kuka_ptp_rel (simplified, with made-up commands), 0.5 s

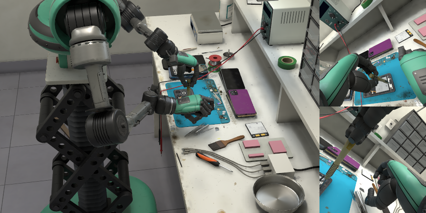R joints 8 40 -67 108 119 62 -79, 399 -95 817, 62 1 -79, 79 2 62, 16, tips 17 25 106, 17 68 107, 6 44 74, -10 41 66, -21 39 60. L joints 31 22 -72 120 -5 -105 84, 349 3 896, 4 2 -100, -97 -26 -4, 5, tips 15 -38 124, 24 -57 125, 6 -58 125, -10 -43 56, -22 -42 51. Torso joints 343. Base. Camera 75 -1509 1888, 9 81 -58, 99 -12 -1

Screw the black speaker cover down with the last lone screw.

R: PTP_REL {A1 -0.01, A2 0.05, A3 0.01, A4 0.01, A5 0.00, A6 -0.02, A7 0.06}
L: PTP_REL {A1 -0.02, A2 0.47, A3 0.09, A4 0.25, A5 -0.15, A6 0.17, A7 0.06}
L: GRIP(0.0)
L: SET_thumb({thumb_x 0.0, thumb_y 2.9, thumb_z 1.0})
